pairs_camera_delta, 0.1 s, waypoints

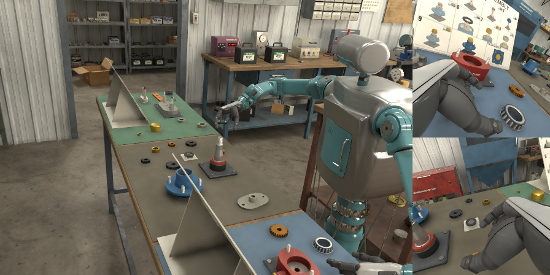R 85 -47 1470, -14 89 -44, -99 -11 10, 41, tips 15 8 125, 16 85 125, 6 44 75. L 356 313 876, -36 0 93, 93 -10 36, 45, tips 15 -6 125, 16 -88 126, 6 -44 75. Base. Camera 657, 6 -91 -40

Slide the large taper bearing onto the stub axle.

R: position x=+0 y=+0 z=+0 rotation rx=-0.2 ry=+0.2 rz=+0.0 grip=+1 thumb thumb_x=+0 thumb_y=+0 thumb_z=+0 index index_x=+0 index_y=+0 index_z=+0 middle middle_x=+0 middle_y=+0 middle_z=+0 | L: position x=-6 y=-3 z=+32 rotation rx=+0.1 ry=+0.0 rz=+0.0 grip=+1 thumb thumb_x=+0 thumb_y=+0 thumb_z=+0 index index_x=+0 index_y=+0 index_z=+0 middle middle_x=+0 middle_y=+0 middle_z=+0 | base forward=+0 left=+0 turn_left=+0.0
